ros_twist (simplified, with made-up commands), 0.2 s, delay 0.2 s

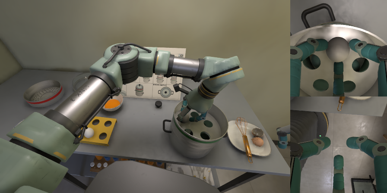R 349 -345 217, -1 0 -100, -31 -95 0, 30, tips 0 -23 146, 20 12 146, -20 12 146. L 459 -66 140, 6 23 -97, 94 32 13, 39, tips 0 28 147, 23 -14 147, -24 -14 147. Base. Head 14 44. Camera 105 17 566, 69 17 -70, 24 -97 0

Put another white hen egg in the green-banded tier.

right_twist: {linear: {x: 0.000, y: 0.000, z: 0.000}, angular: {x: 0.00, y: 0.00, z: 0.00}}
right_gripper: {position: 0.030}
right_thumb: {thumb_x: 0.000, thumb_y: 0.000, thumb_z: 0.000}
right_index: {index_x: 0.000, index_y: 0.000, index_z: 0.000}
right_middle: {middle_x: 0.000, middle_y: 0.000, middle_z: 0.000}
left_twist: {linear: {x: -0.004, y: -0.003, z: 0.024}, angular: {x: 0.00, y: 0.00, z: 0.00}}
left_gripper: {position: 0.044}
left_thumb: {thumb_x: 0.000, thumb_y: -0.006, thumb_z: -0.004}
left_index: {index_x: 0.000, index_y: 0.000, index_z: 0.000}
left_middle: {middle_x: 0.000, middle_y: 0.000, middle_z: 0.000}
cmd_vel: {linear: {x: 0.000, y: 0.000}, angular: {z: 0.00}}
head: {pan: 0.00, tilt: 0.00}
